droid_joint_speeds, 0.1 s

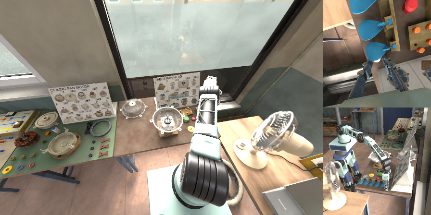R joints 28 85 -17 32 18 64 -38, 609 -372 24, -1 0 -100, -1 100 0, 37. Torso joints 456. Base. Camera -3 121 789, 65 -12 -75, -18 -98 0

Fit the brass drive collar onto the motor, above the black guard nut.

[0.00, 0.00, 0.00, 0.00, 0.00, 0.00, 0.00, 0.99, 0.000, 0.000, 0.000, 0.00]
